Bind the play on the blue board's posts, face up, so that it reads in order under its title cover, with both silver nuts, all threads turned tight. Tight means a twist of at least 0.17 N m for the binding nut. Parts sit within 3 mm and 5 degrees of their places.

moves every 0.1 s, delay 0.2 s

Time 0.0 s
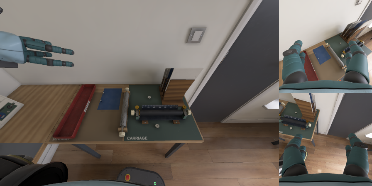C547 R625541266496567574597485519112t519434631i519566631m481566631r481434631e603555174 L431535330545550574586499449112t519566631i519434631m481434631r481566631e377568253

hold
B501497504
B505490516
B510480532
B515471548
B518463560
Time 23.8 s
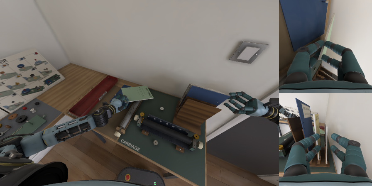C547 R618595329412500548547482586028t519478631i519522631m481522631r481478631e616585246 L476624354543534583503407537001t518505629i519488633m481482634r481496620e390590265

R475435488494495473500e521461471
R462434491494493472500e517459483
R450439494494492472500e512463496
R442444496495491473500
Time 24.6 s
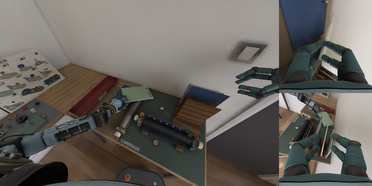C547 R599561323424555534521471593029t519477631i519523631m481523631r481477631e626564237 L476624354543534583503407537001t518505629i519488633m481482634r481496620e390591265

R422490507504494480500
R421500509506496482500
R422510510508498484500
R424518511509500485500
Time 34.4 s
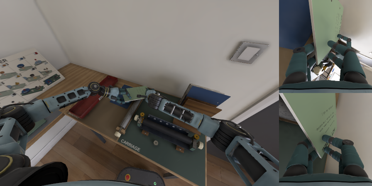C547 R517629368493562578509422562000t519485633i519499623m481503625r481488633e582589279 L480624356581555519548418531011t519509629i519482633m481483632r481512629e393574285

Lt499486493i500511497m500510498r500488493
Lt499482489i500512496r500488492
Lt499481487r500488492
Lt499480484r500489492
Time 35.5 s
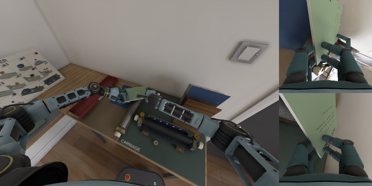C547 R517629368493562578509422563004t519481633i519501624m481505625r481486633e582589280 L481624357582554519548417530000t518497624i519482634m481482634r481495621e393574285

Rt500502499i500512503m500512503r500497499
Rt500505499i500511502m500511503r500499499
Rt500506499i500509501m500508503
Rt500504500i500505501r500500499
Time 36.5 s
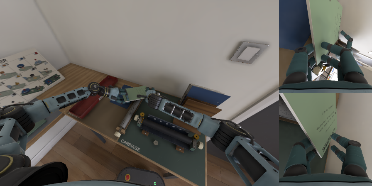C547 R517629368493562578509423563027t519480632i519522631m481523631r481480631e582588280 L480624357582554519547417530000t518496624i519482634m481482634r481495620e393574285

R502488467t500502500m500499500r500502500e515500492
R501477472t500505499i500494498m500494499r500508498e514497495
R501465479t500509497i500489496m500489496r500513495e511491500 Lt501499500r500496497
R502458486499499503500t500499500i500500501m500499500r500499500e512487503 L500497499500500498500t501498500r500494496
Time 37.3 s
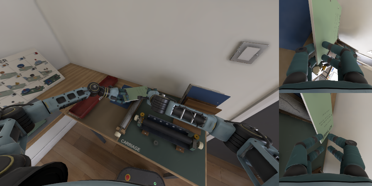C547 R518614354490563577511424564013t519485630i519514630m481515630r481487630e591585277 L480623356583551520545416530000t519498626i519484633m481484634r481496621e393575284

R532431487481494519500e530469493 L500490493503493492500
R538433486480494520500 L500492489503488493500
R543435485480495520500 L498493486503483494500
R549440484479497520500 L497494486504479494500
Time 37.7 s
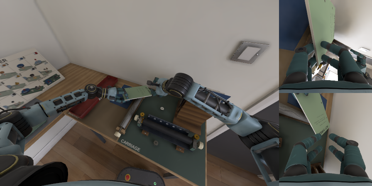C547 R525593350474572564520439577018t519483631i519517631m481517631r481483631e600577275 L480619356588541524534410529000t519495625i519481634m481483634r481496620e391576281

R554444483479498520500 L497495488504476494500
R559450483480499520500 L497497493505475494500
R563456482481499520500 L497499497505475495500
R566462482483500520500 L497501501504475496500
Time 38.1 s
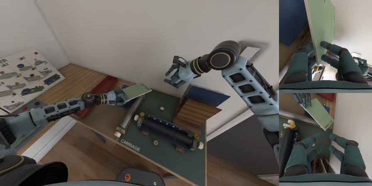C547 R540572345454577544528466590018t519483631i519517631m481517631r481483631e609568271 L479617352582534546520407531000t519495625i519481634m481483634r481496620e385574273

R568468481484501520500 L497503503503474498500
R571475481487503520500 L498506503500475501500
R573482481489504519500 L498508502498477503500
R574490481493504518500 L499508501496482505500
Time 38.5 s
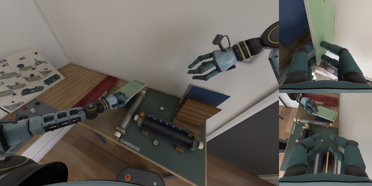C547 R562558339436572528533493594018t519483631i519517631m481517631r481483631e615565265 L477617353566527570506405531000t519495625i519481634m481483634r481496620e384576270

R574499481496505518500e514499473 L500508499496487505500
R573510482501506518500 L500511499497492503500
R571521483505507518500 L500513499
R564536486512507517500 L499511499
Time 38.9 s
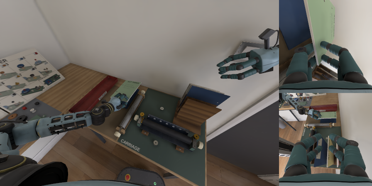C547 R587554333422558524537511592018t519483631i519517631m481517631r481483631e620564256 L476620354547533582503407536000t519495625i519481634m481483634r481496620e387579273

R554549490518507517500
R538562496523506515500
R523570501526505514500
R506571506526504512500
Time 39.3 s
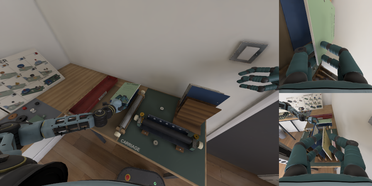C547 R610564329414536536542509591018t519483631i519517631m481517631r481483631e623569245 L476624354543534583502407537000t519495625i519481634m481483634r481496620e388581274

R496565508523503510500
R494549507517501508500 L499499500501500500500
R497533504511500506500
R499516502506500504500
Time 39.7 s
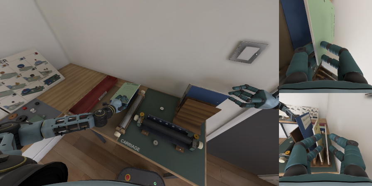C547 R615587330412509547546488588018t519483631i519517631m481517631r481483631e618583242 L476624354543534583502407537000t519495625i519481634m481483634r481496620e388581274

R499506500502500502500
hold
hold
hold
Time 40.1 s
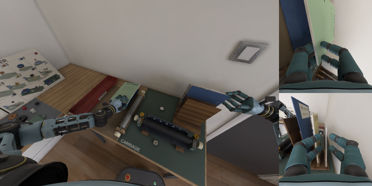C547 R614596332412499548547482586018t519483631i519517631m481517631r481483631e614587247 L476624354543534583502407537000t519495625i519481634m481483634r481496620e388581273

hold
hold
hold
R498499499 L498499499
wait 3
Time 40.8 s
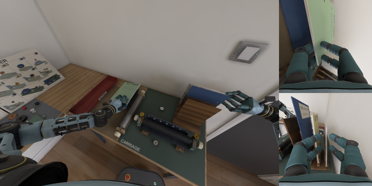C547 R614596332412499548547483586018t519483631i519517631m481517631r481483631e614587247 L476624354543534583502407537000t519495625i519481634m481483634r481496620e388581273

R492499504500498499500 L498501500501500501500
R486499509500496499500 L496503500502500503500
R479499513500496499500 L494506501503501504500
R477499514500497500500 L493508501504501504500
R477499512e496502504 L494509500
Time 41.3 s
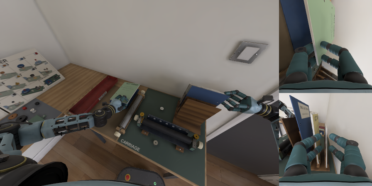C547 R612596333411499546545483587018t519483631i519517631m481517631r481483631e613587248 L475625354543534584504407536000t519495625i519481634m481483634r481496620e388581274

R480498509 L496508499502500502500
R487499505 L498505499
hold
hold
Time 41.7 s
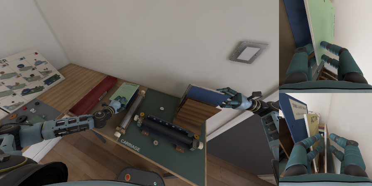C547 R604596338410500543543483589018t519483631i519517631m481517631r481483631e612588250 L474628355543533584508406533000t519495625i519481634m481483634r481496620e388582272

R499499499
hold
Rt500505500i500496500m500496500r500504500
L500500500
Rt500505500i500495500m500496500r500504500 L499501501
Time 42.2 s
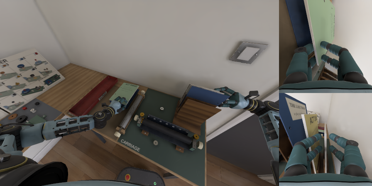C547 R603596339410499544543483589018t519483631i519517631m481517631r481483631e612589250 L473629355542533584508406533000t519495625i519481634m481483634r481496620e388582273

Rt500505500i500495500m500496500r500504500 L499502503
Rt500505500i500495500m500496500r500504500 L498503503
Rt500505500i500495500m500496500r500504500 L498503503
Rt500506500i500495500m500496500r500504500 L498503503
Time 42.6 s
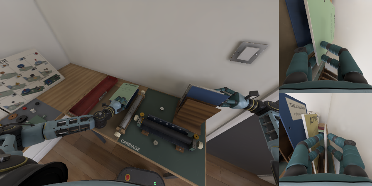C547 R603596339410499544543483589006t519489631i519512631m481512631r481488631e612589250 L473630356542533584508406533000t519495625i519481634m481483634r481496620e389583273

Rt500500499i500501500m500496500r500504500
Rt500500499m500501500r500504500 L499502500
Rt500507497i500491496m500493497r500506497 L499504499
Rt500517492i500476488m500479489r500519489 L499506499
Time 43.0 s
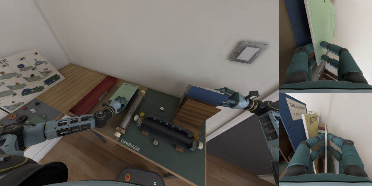C547 R603596339410499544543483589003t519491632i519511632m481510632r481491631e612589250 L473631357542533584508406533000t519495625i519481634m481483634r481496620e389583273

Rt500524487i500466479m500467479r500531479 L500507499
Rt500525485i500464475m500465475r500533476 L500507499
Rm500466476r500532477 L500505498
hold
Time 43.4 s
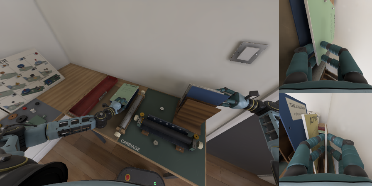C547 R603596339410499544543483589000t519494631i519509631m481508631r481494630e612589250 L473633357542533584508406533000t519494625i519481634m481483634r481496620e390584273

hold
hold
Lt500508504i500501500m500499500r500506505
Lt500515504i500501500m500501500r500513507
Li500501500m500501500
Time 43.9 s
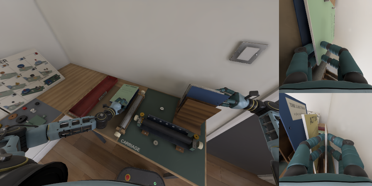C547 R603596339410499544543483589000t519494631i519509631m481508631r481494630e612589250 L473634356542533584508406533000t519494625i519481634m481483634r481496620e390585273

Lt500514502m500501500r500513506
Lt500514502r500513505
Lt500509502r500511503
Lt500503501r500510502
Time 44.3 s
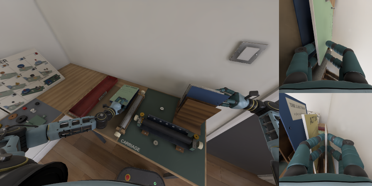C547 R603596339410499544543483589000t519494631i519509631m481508631r481494630e612589250 L473634356542533584508406533012t519509629i519481634m481482635r481507627e390585273

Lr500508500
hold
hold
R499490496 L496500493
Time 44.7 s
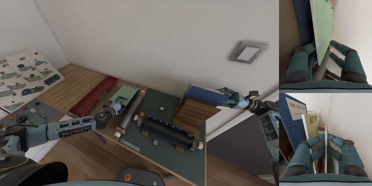C547 R603596339410499544543483589000t519494631i519509631m481508631r481494630e612589250 L473634356542533584508406533020t519517631i519481634m481482635r481519630e390585273

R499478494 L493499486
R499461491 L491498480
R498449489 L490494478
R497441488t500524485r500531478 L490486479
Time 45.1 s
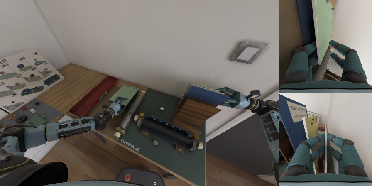C547 R603593338410500544543483589000t519494631i519509631m481508631r481494630e612589248 L472634354542533584508406533020t519517631i519481634m481482635r481522630e389584271

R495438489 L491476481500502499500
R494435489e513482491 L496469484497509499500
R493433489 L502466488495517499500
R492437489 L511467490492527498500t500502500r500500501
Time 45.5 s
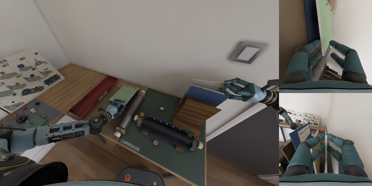C547 R602575335410500544543483589000t519494631i519509631m481508631r481494630e617585243 L469630348543533584508406533020t519517631i519480635m481482635r481522630e385579268

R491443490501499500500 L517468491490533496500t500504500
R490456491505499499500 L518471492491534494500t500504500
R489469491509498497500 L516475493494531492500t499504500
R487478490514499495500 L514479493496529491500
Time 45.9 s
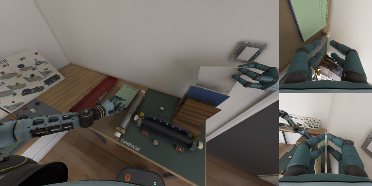C547 R600553332410500544543483589000t519494631i519509631m481508631r481494630e621579242 L472620343563539567516409538021t519518631i519481634m481483635r481523630e380566267

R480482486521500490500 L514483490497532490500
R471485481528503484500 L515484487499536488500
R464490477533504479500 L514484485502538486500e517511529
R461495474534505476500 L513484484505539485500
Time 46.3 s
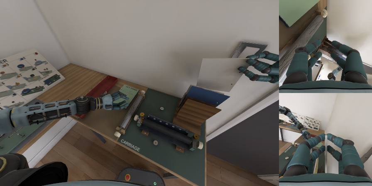C547 R595543328410500543540467585000t519494631i519509631m481508631r481494630e621578241 L479612340586535536521409536025t518522631i519481634m481483635r481522631e380561272

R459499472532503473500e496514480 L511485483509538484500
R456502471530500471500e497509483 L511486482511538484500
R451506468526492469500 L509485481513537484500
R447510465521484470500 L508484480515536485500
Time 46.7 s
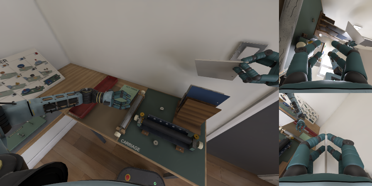C547 R583541320413507549529428562000t519494630i519509631m481508631r481494630e620583233 L484606334598518494519404522025t518522631i519481634m481483635r481522631e387565282

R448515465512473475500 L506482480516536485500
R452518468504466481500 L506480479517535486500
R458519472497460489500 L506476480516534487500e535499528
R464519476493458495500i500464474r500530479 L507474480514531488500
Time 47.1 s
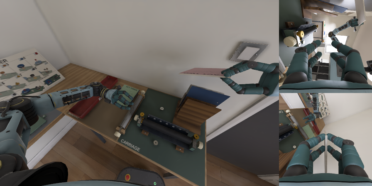C547 R565544309412525540493409541000t519495630i519509631m481508631r481494630e620583232 L487600327589505454506400499025t518522631i519481634m481483635r481522631e397570293

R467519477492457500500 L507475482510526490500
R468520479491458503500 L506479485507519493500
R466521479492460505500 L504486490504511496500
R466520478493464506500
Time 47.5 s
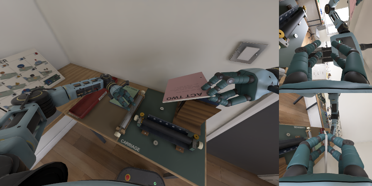C547 R551552299406534493465413535000t519495630i519509631m481508631r481494630e619580245 L488592319566504425488402483025t518522631i519481634m481483635r481522631e408569301

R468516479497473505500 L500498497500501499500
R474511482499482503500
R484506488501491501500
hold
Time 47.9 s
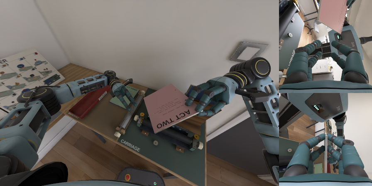C547 R540558291417526450457413526000t519495630i519509631m481508631r481494630e609587258 L489589317559505419482403481025t518522631i519481634m481483635r481522631e411569302

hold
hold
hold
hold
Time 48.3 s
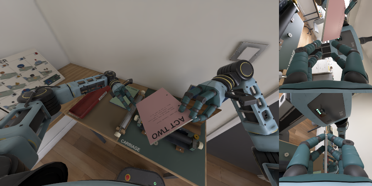C547 R536560288421526444456413522000t519495630i519509631m481508631r481494630e606588261 L489589317559504419482403482025t518522631i519481634m481483635r481522631e411569302

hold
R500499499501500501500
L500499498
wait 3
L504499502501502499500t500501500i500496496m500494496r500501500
